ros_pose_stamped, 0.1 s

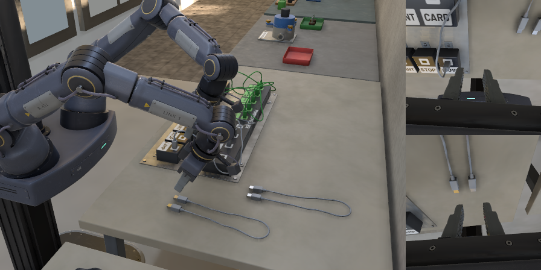R 523 -111 101, -46 4 -89, -8 -100 0, 30. L 491 45 167, -38 3 -92, -8 -100 1, 30. Base. Camera 855 -917 754, -28 82 -50, 95 32 0
right_pose: {position: {x: 0.5230, y: -0.1115, z: 0.1010}, orientation: {x: -0.970, y: 0.041, z: 0.239, w: 0.011}}
right_gripper: {position: 0.0299}
left_pose: {position: {x: 0.4909, y: 0.0451, z: 0.1669}, orientation: {x: -0.980, y: 0.042, z: 0.196, w: 0.005}}
left_gripper: {position: 0.0299}
base: {forward: 0.0000, left: 0.0000, turn_left: 0.000}

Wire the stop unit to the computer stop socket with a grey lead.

right_pose: {position: {x: 0.5196, y: -0.1113, z: 0.0648}, orientation: {x: -0.962, y: 0.040, z: 0.271, w: 0.012}}
left_pose: {position: {x: 0.4907, y: 0.0451, z: 0.1670}, orientation: {x: -0.980, y: 0.042, z: 0.196, w: 0.006}}
base: {forward: -0.0002, left: 0.0003, turn_left: 0.000}
